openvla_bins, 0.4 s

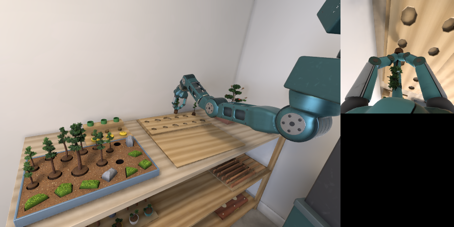R 45 -44 1128, -22 82 53, 15 57 -81, 0, tips 0 -6 152, 7 4 152, -9 5 152. Base. Camera 477, 10 -92 -37

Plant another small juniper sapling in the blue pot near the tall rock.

85 136 77 119 139 135 0 128 128 128 128 128 128 128 128 128 128 128 128
